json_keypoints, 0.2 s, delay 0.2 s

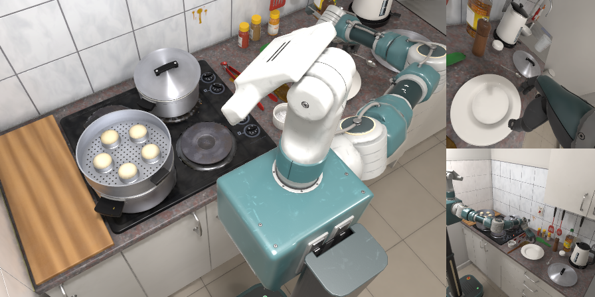R 504 -594 147, 1 0 -100, 10 -100 0, 67, tips 15 5 125, 24 87 125, 7 88 125, -10 40 66, -22 39 59. Base. Camera -179 273 1084, 49 -30 -82, -52 -85 -1
{"arm": {"points": [503.4, -594.5, 266.7, 499.9, -551.2, 146.7, 508.5, -637.7, 146.7], "thumb": [14.7, 5.4, 124.5], "index": [24.1, 87.1, 125.4], "middle": [6.7, 87.7, 124.9], "ring": [-9.6, 40.3, 66.0], "little": [-21.6, 38.9, 59.1]}, "base": [0.0, 0.0, 0.000]}

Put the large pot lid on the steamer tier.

{"arm": {"points": [504.0, -594.1, 266.6, 500.4, -550.7, 146.6, 509.0, -637.5, 146.7], "thumb": [14.7, 5.5, 124.6], "index": [24.1, 87.3, 125.3], "little": [-21.4, 38.9, 59.2]}, "base": [0.5, -82.3, 0.001]}
